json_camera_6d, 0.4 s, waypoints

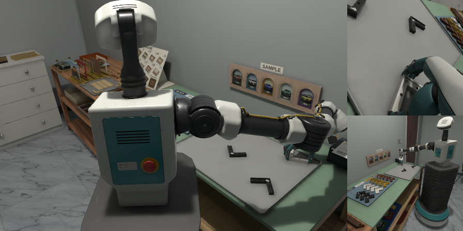R 537 184 1139, 4 87 49, -92 -16 36, 69, tips 15 5 125, 24 89 125, 7 89 125, -9 40 59, -21 39 53. Base. Camera 754, -6 -88 -47
{"arm": {"position": [0.537, 0.184, 1.139], "rotation": [-0.394, 0.461, -0.795, -0.918, -0.163, 0.361], "gripper": 0.069, "thumb": [0.015, 0.005, 0.125], "index": [0.024, 0.089, 0.125], "middle": [0.007, 0.089, 0.125], "ring": [-0.009, 0.040, 0.059], "little": [-0.021, 0.039, 0.053]}, "base": [0.000, 0.000, 0.000]}

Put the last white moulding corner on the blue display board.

{"arm": {"position": [0.536, 0.181, 1.138], "rotation": [-0.394, 0.460, -0.795, -0.918, -0.165, 0.360], "gripper": 0.054, "thumb": [0.017, 0.042, 0.118], "index": [0.023, 0.070, 0.124], "middle": [0.006, 0.069, 0.122], "ring": [-0.010, 0.041, 0.057], "little": [-0.021, 0.041, 0.052]}, "base": [0.000, 0.000, 0.000]}
